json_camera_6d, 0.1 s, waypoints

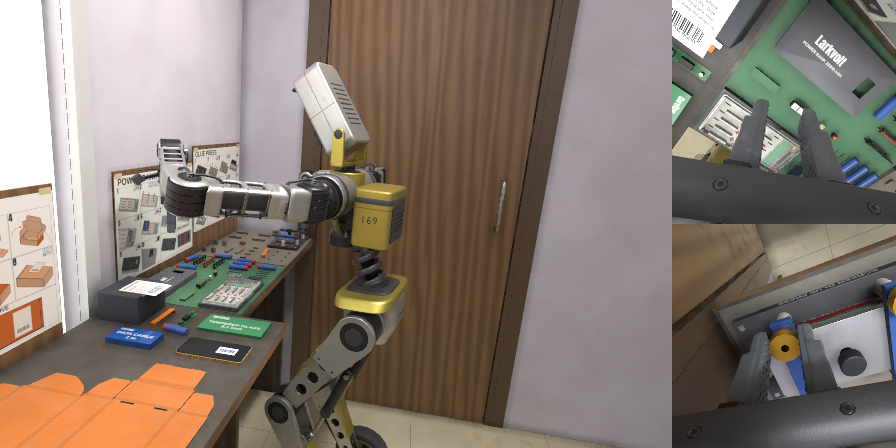R -138 7 1892, -7 97 23, -30 20 -93, 24. L -455 7 1209, -7 97 22, -30 -24 93, 27. Base. Camera 515, 7 -97 -23
{"right": {"position": [-0.138, 0.007, 1.892], "rotation": [0.952, 0.135, -0.276, -0.299, 0.197, -0.934], "gripper": 0.024}, "left": {"position": [-0.455, 0.007, 1.209], "rotation": [-0.953, 0.001, -0.304, -0.296, -0.236, 0.926], "gripper": 0.027}, "base": [0.000, 0.000, 0.000]}

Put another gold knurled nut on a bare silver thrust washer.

{"right": {"position": [-0.138, 0.008, 1.892], "rotation": [0.997, 0.071, 0.013, -0.003, 0.228, -0.974], "gripper": 0.014}, "left": {"position": [-0.455, 0.007, 1.210], "rotation": [-0.953, -0.001, -0.304, -0.295, -0.237, 0.926], "gripper": 0.027}, "base": [0.000, 0.000, 0.000]}
